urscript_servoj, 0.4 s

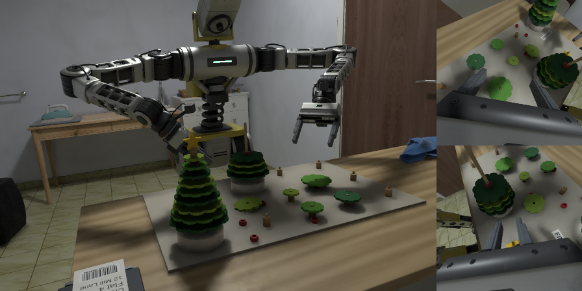R joints 72 73 -94 114 -67 38 -54, 404 -186 126, 19 68 -71, 97 -26 0, 29. L joints 86 54 -104 109 -96 30 -2, 492 110 155, 39 -59 -71, -84 -55 0, 93. Torso joints 424. Base. Camera 1219 -460 377, -91 34 -24, 37 93 -6
servoj([1.2576, 1.2698, -1.6452, 1.9811, -1.1697, 0.6667, -0.9458]) # right
rq_move(189) # right
servoj([1.5074, 0.9427, -1.8153, 1.8955, -1.6798, 0.5170, -0.0307]) # left
rq_move(40) # left
set_torso([0.424])
set_base([0.000, 0.000, 0.0000])

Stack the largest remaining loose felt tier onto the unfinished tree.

servoj([1.2574, 1.2705, -1.6450, 1.9813, -1.1691, 0.6666, -0.9466]) # right
servoj([1.3269, 0.8892, -1.8199, 1.7182, -1.5355, 0.3969, -0.3530]) # left
